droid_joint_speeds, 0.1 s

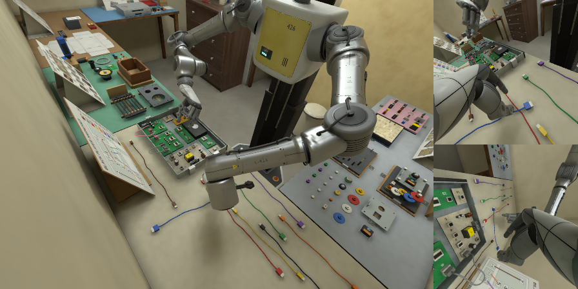R joints 39 49 -56 128 45 -47 -38, 574 -50 198, 65 16 -74, -25 97 -1, 21, tips 14 25 134, 16 76 135, 6 47 80, -11 44 71. L joints 70 49 -87 73 132 -68 -80, 608 236 90, -21 5 -98, 26 97 -1, 18, tips 15 -27 134, 17 -75 136, 7 -47 80, -11 -43 71. Torso joints 819. Base. Camera 896 491 760, -47 -48 -74, -77 63 7

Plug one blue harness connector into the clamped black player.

[0.02, 0.02, -0.01, -0.01, 0.07, 0.05, -0.06, 0.80, 0.000, 0.000, 0.000, 0.000, 0.000, 0.000, 0.000, 0.000, 0.000, 0.000, 0.000, 0.000, -0.11, -0.33, 0.06, -0.73, 0.02, -0.52, -0.21, 0.83, 0.000, 0.000, 0.000, 0.000, 0.000, 0.000, 0.000, 0.000, 0.000, 0.000, 0.000, 0.000, -0.004, 0.000, 0.000, 0.00]
